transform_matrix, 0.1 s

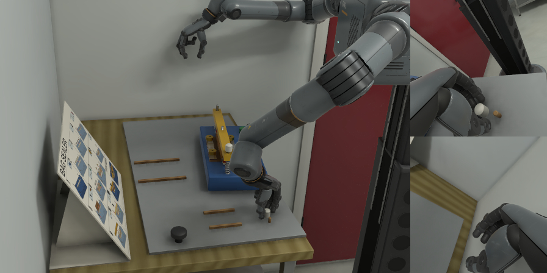R 559 -401 282, 0 0 -100, 100 -1 0, 34, tips 16 22 124, 26 72 125, 6 72 125, -13 40 67. L 354 227 28, 0 1 -100, 63 78 1, 29, tips 17 -24 124, 26 -69 125, 6 -69 125, -13 -40 67. Base. Camera 591 1430 840, -4 -90 -44, -100 3 3
right matrix: 0.006 1.000 0.000 0.559 1.000 -0.006 -0.003 -0.401 -0.003 0.000 -1.000 0.282; gripper: 0.034; thumb: 0.016 0.022 0.124; index: 0.026 0.072 0.125; middle: 0.006 0.072 0.125; ring: -0.013 0.040 0.067
left matrix: -0.777 0.630 0.003 0.354 0.630 0.777 0.010 0.227 0.004 0.010 -1.000 0.028; gripper: 0.029; thumb: 0.017 -0.024 0.124; index: 0.026 -0.069 0.125; middle: 0.006 -0.069 0.125; ring: -0.013 -0.040 0.067
base: 0.000 0.000 0.000

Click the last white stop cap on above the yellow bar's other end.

right matrix: 0.006 1.000 0.000 0.560 1.000 -0.006 -0.003 -0.401 -0.003 0.000 -1.000 0.282; index: 0.025 0.073 0.125; middle: 0.006 0.073 0.125
left matrix: -0.777 0.630 0.003 0.355 0.630 0.777 0.010 0.227 0.004 0.010 -1.000 0.028; gripper: 0.022; thumb: 0.017 -0.030 0.124; index: 0.025 -0.063 0.125; middle: 0.006 -0.064 0.125
